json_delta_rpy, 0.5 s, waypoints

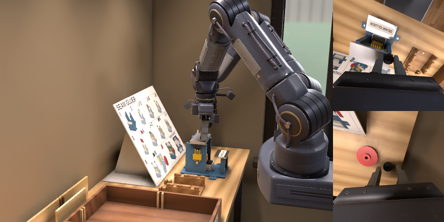R 419 -412 37, 0 1 -100, 26 -97 -1, 38. L 373 -88 142, 0 0 -100, -26 97 0, 26. Base. Camera 104 1397 552, 26 -94 -21, -96 -27 2

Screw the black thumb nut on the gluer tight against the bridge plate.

{"right": {"position": {"x": 0.0, "y": -0.1, "z": -0.1}}, "left": {"position": {"x": 0.4, "y": 0.4, "z": -0.6}, "rotation": {"roll": 0.0, "pitch": 0.1, "yaw": -62.8}, "grip": 0.00}, "base": {"forward": -0.2, "left": -0.1, "turn_left": 0.0}}
